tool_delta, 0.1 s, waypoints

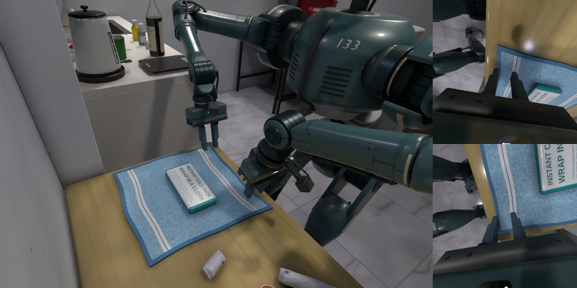R -3 438 621, 12 97 -22, -87 0 -50, 26. L 108 438 437, -12 97 23, -87 1 -50, 26. Base. Camera 475, 2 57 82, 100 -4 0

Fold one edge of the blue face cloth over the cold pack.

R498499510500502500500 L502502510500500500500 B500500500
